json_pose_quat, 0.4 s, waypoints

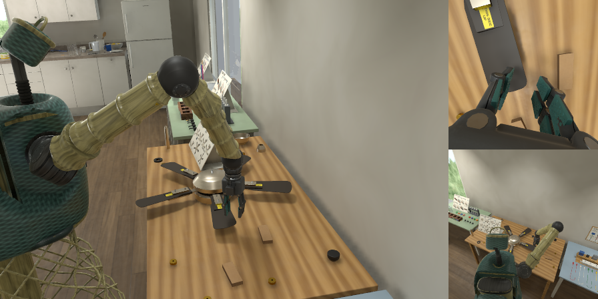R 661 -380 883, 0 1 -100, 61 -79 -1, 45. Base. Camera -88 -1488 1708, 50 78 -39, 83 -55 -4
{"arm": {"position": [0.661, -0.380, 0.883], "rotation": [0.005, -0.947, -0.322, -0.004], "gripper": 0.045}, "base": [0.000, 0.000, 0.000]}

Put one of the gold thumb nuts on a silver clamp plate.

{"arm": {"position": [0.633, -0.523, 0.861], "rotation": [0.001, -0.991, -0.134, 0.000]}}
